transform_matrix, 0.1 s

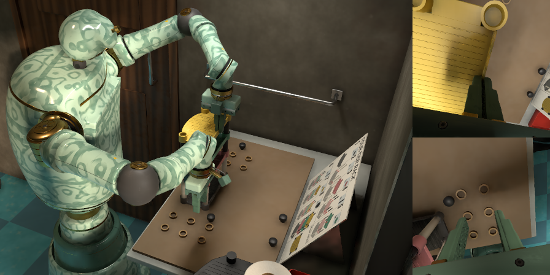R 441 -152 161, 0 -1 -100, -28 -96 1, 40. L 477 59 293, -1 0 -100, 95 -30 -1, 2. Base. Camera 552 -1130 1114, -8 81 -59, 99 11 2
right matrix: 0.959 -0.283 -0.001 0.441 -0.283 -0.959 -0.009 -0.152 0.001 0.009 -1.000 0.161; gripper: 0.040
left matrix: 0.297 0.955 -0.013 0.477 0.955 -0.297 0.001 0.059 -0.003 -0.013 -1.000 0.293; gripper: 0.002
base: 0.000 0.000 0.000

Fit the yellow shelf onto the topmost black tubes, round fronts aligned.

left matrix: 0.297 0.955 -0.014 0.477 0.955 -0.297 0.001 0.060 -0.003 -0.013 -1.000 0.292; gripper: 0.024
